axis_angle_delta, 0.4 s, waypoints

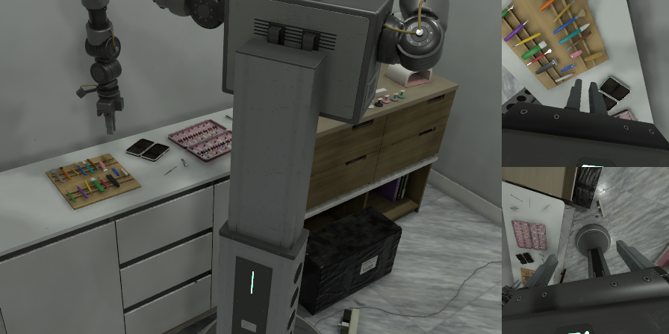R 456 15 1273, 0 0 -100, 0 -100 0, 110. L 116 654 915, -1 -1 -100, 94 34 -1, 15. Base. Camera -1187 -377 1828, 78 31 -54, 41 -91 6

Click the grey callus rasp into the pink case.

right position: 0.0 0.0 0.0
left position: -9.0 5.0 -6.8; rotation: 0.00 -0.01 -1.00 26.4
base: 0.0 0.0 0.0
